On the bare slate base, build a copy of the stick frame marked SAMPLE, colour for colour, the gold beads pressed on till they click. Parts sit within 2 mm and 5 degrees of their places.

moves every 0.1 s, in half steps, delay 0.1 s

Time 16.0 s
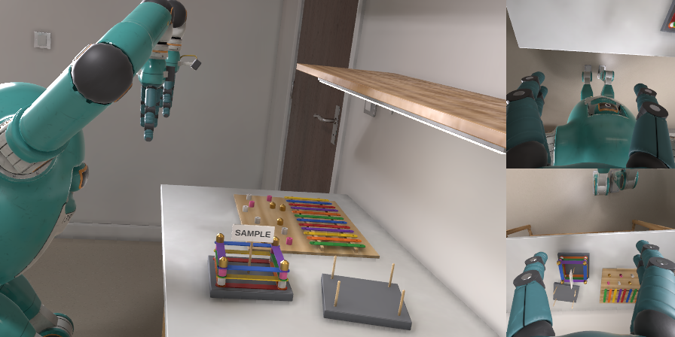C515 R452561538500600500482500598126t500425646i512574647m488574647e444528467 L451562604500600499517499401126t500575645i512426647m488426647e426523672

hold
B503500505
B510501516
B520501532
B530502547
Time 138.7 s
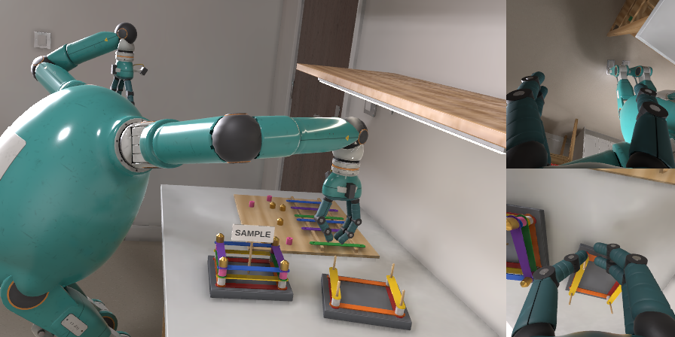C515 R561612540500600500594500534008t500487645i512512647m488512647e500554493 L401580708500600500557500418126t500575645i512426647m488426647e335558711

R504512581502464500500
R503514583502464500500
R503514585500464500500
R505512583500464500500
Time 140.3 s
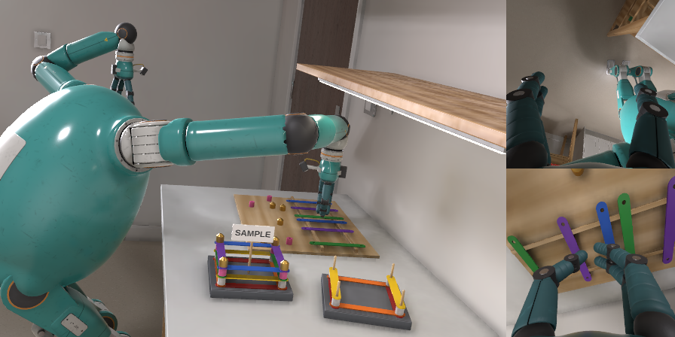C515 R565622614499600500511500599008t500487645i512512647m488512647e532558544 L401580708500600500557500418126t500575645i512426647m488426647e335558711

R503510569500470498500
R503506555502476500500
R502504534502486500500
R502502516500492500500
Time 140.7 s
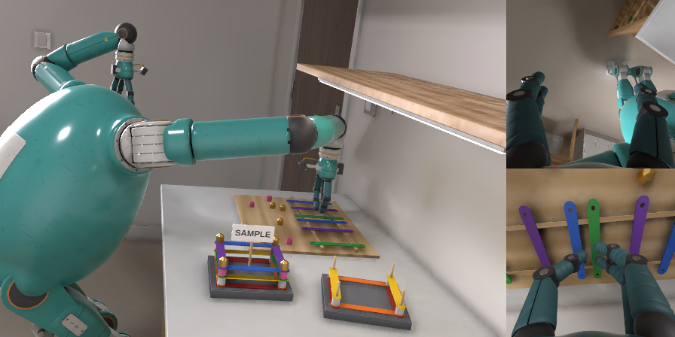C515 R565624628499600500490500600008t500487645i512512647m488512647e533561558 L401580708500600500557500418126t500575645i512426647m488426647e335558711

R501500504
R500500502
hold
hold
hold
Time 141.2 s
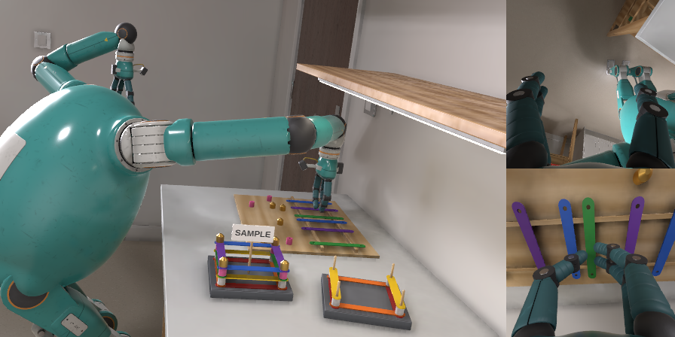C515 R566624629499600500488500599008t500487645i512512647m488512647e533562561 L401580708500600500557500418126t500575645i512426647m488426647e335558711

R498514502
R496526503
R498526502
R500520500
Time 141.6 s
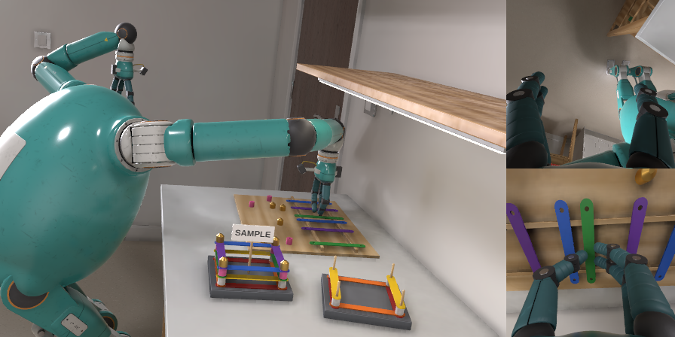C515 R565628630499600500488500599008t500487645i512512647m488512647e534563561 L401580708500600500557500418126t500575645i512426647m488426647e335558711

hold
R500504500
Rt500500501
hold
Rt500503501i500496500m500496500
Rt500505500i500495500m500495500
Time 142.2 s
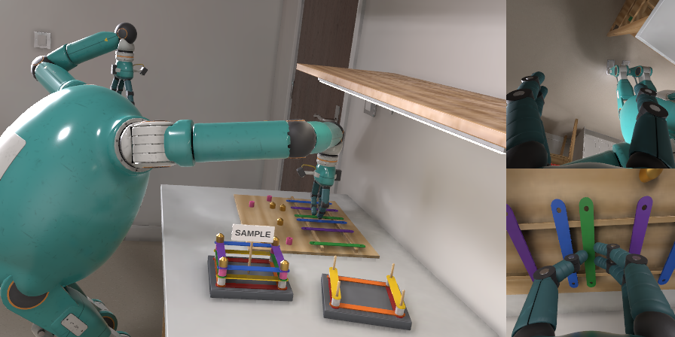C515 R565630630500600500488500599008t500487645i512512647m488512647e534565561 L401580708500600500557500418126t500575645i512426647m488426647e335558711

Rt500505500i500495500
Rt500506500i500494500m500495500
Rt500501500i500499500m500499500
Rt500506497i500495498m500496498
